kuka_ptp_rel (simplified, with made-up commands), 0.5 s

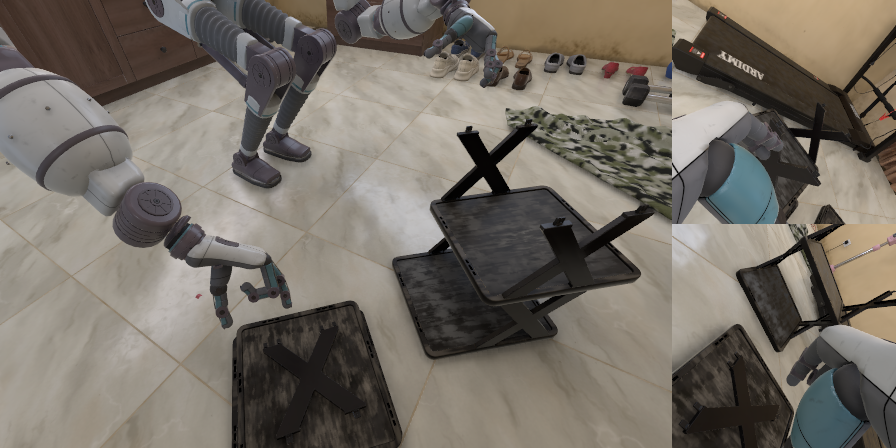R joints 14 65 -10 87 139 -12 -129, 541 -629 205, 39 -30 -87, 63 78 1, 64, tips 21 1 154, 22 115 155, 8 54 93. L joints 44 22 -16 119 52 -54 56, 672 7 482, -5 -92 -40, -97 -5 24, 119, tips 21 13 152, 30 -130 154, 6 -130 154. Torso joints 110. Camera 863 -818 738, -41 60 -69, 85 53 -4

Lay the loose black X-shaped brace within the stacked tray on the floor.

R: PTP_REL {A1 -1.32, A2 0.27, A3 1.09, A4 0.85, A5 -0.14, A6 0.28, A7 0.32}
R: GRIP(64.0)
L: PTP_REL {A1 0.01, A2 0.04, A3 0.05, A4 0.10, A5 0.04, A6 -0.06, A7 0.05}
